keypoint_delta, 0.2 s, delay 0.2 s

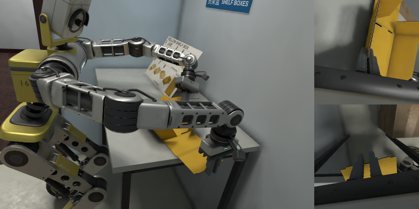R 227 467 484, 0 100 0, -87 0 -49, 13. L 163 405 791, -8 79 -61, -79 -42 -44, 2. Base. Camera 1257, 5 46 89, 99 -11 0

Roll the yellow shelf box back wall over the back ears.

R503457498482497530482497530 L500514498506502502499498498 B500500500
